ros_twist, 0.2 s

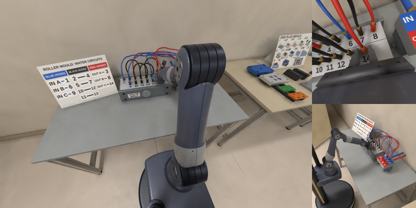R 652 -12 931, 71 0 -70, 1 -100 1, 25. Base. Head -11 50. Camera 16 138 1425, 62 -13 -77, -20 -98 0

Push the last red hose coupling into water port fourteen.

twist: {linear: {x: -0.002, y: -0.002, z: -0.002}, angular: {x: 0.00, y: 0.00, z: 0.00}}
gripper: {position: 0.025}
cmd_vel: {linear: {x: 0.000, y: 0.000}, angular: {z: 0.00}}
head: {pan: 0.00, tilt: 0.00}
